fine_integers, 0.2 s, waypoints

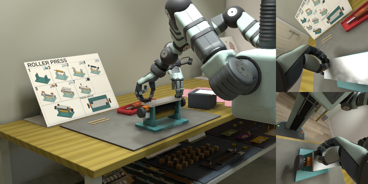R 462 -70 132, 0 1 -100, -72 69 0, 18, tips 12 24 104, 20 53 105, 5 55 106, -9 37 46. L 518 75 131, -1 1 -100, -89 -46 0, 18, tips 13 -24 105, 20 -54 106, 5 -55 105, -9 -36 47. Base. Camera -460 1219 493, 65 -73 -22, -75 -66 -2
46225,-7012,13183,-12364,28835,66,1765,1246,2387,10435,2018,5321,10509,531,5503,10578,-877,3656,4645,51821,7502,13068,-26783,16320,149,1762,1339,-2378,10454,2031,-5350,10556,462,-5451,10532,-909,-3610,4693,0,0,0

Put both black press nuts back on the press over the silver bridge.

46281,-6977,13213,-10195,29677,76,353,1246,2687,10335,2018,5221,10409,531,5303,10478,-875,3660,4637,51887,7510,12998,-25517,18272,32,277,1339,-2678,10354,2031,-5250,10456,462,-5251,10432,-912,-3613,4685,4,0,2
